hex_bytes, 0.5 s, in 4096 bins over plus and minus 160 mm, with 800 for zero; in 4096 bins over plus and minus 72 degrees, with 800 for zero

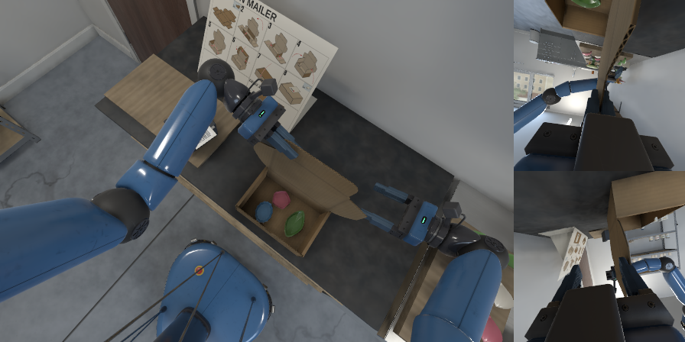R 316 557 114, -76 35 55, -59 0 -81, 70. L 105 472 208, 75 34 -56, 59 1 81, 7. Base. Camera 726, 5 95 32, 100 -5 0

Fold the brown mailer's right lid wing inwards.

79FA708FA8127F87E84088137D280B7FA7FE827FFF800800800
